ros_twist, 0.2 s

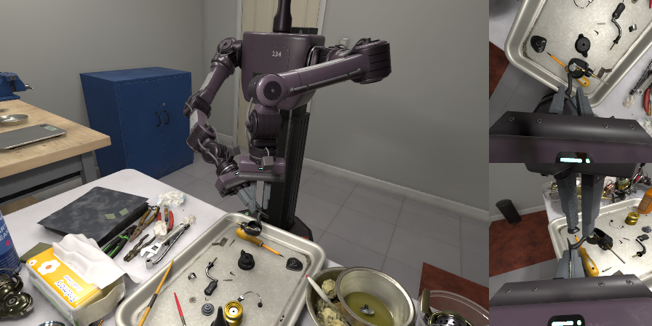R 547 227 80, 21 85 -47, 97 -24 0, 3. L 575 257 123, 6 4 -100, 54 -84 -1, 20. Camera 1109 555 526, -75 -50 -43, -57 82 5

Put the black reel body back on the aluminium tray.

right_twist: {linear: {x: 0.000, y: 0.000, z: 0.000}, angular: {x: 0.00, y: 0.00, z: 0.00}}
right_gripper: {position: 0.000}
left_twist: {linear: {x: 0.001, y: 0.009, z: -0.041}, angular: {x: -0.05, y: 0.00, z: 0.00}}
left_gripper: {position: 0.020}
